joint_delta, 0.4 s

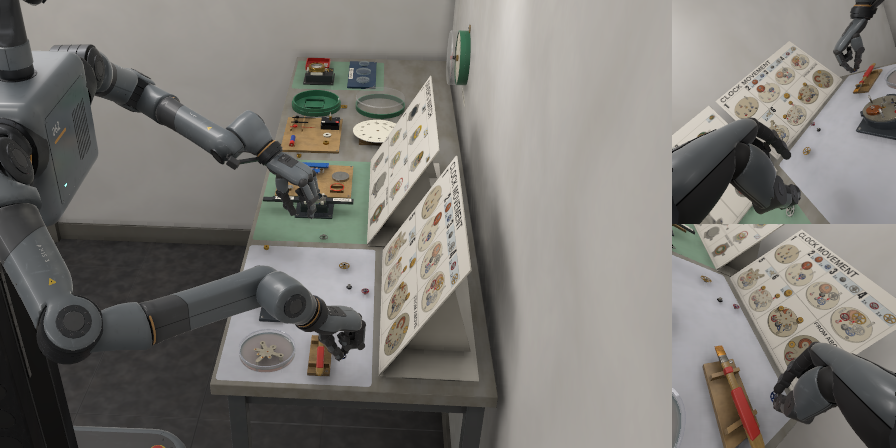R joints 29 44 -41 90 44 -44 8, 652 -184 51, 10 2 -99, 84 53 10, 0, tips 16 38 123, 24 55 125, 6 44 69, -13 42 61. L joints 3 60 -29 122 30 -39 29, 543 220 112, 22 -10 -97, -88 40 -24, 22, tips 16 -20 124, 26 -72 125, 6 -44 75, -13 -41 66. Torso joints 761. Base. Camera 684 -1330 1092, -3 84 -55, 100 5 1

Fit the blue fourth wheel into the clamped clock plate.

R394510503635366599484501t502504499i499495498m500500500r500500500 L499500500500499500500501t500501500i500501500m500500500r500500499 B500500500
